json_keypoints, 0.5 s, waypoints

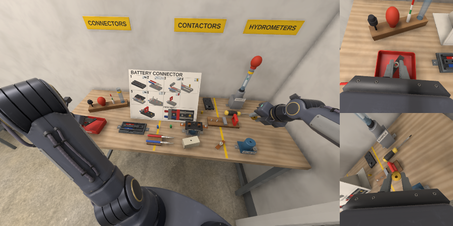R 583 -216 152, 54 23 -81, -20 -90 -39, 26. L 314 635 67, 61 11 -79, 17 -99 -1, 14. Base. Head 21 46. Camera 47 30 608, 65 25 -72, 36 -93 0
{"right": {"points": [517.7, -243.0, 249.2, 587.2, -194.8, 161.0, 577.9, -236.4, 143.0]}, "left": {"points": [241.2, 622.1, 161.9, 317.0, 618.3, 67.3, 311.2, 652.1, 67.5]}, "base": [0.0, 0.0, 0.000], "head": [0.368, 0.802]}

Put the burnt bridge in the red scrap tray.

{"right": {"points": [517.7, -243.0, 249.3, 586.1, -199.5, 159.1, 579.0, -231.5, 145.2]}, "left": {"points": [242.3, 621.8, 125.9, 316.8, 625.0, 31.4, 313.4, 644.7, 31.5]}, "head": [0.370, 0.802]}
